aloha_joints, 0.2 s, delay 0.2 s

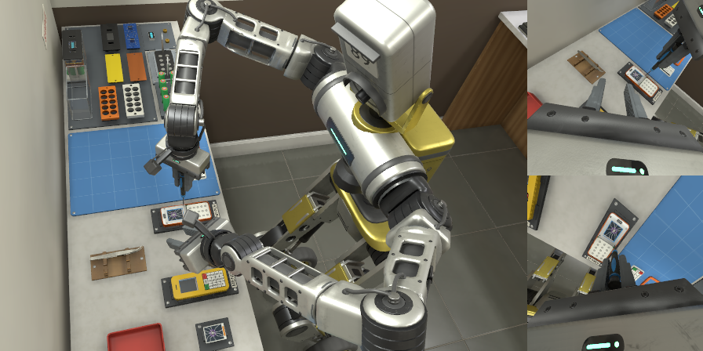R joints 104 35 -104 107 -80 81 -153, 415 -114 108, 0 0 -100, 68 -73 0, 16. L joints 120 41 -132 118 -92 12 -163, 461 42 139, 37 -67 -64, -88 -48 0, 34. Torso joints 348. Base. Camera 572 534 1006, -30 -54 -78, -93 34 12
[2.103, 0.714, -2.305, 2.053, -1.610, 0.218, -2.850, 0.31, 1.818, 0.604, -1.810, 1.861, -1.399, 1.421, -2.672, 0.14, 0.348, 0.000, 0.000, 0.000]

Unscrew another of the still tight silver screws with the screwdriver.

[2.100, 0.713, -2.306, 2.053, -1.619, 0.216, -2.843, 0.31, 1.856, 0.593, -1.846, 1.855, -1.366, 1.401, -2.064, 0.00, 0.349, 0.000, 0.000, 0.000]
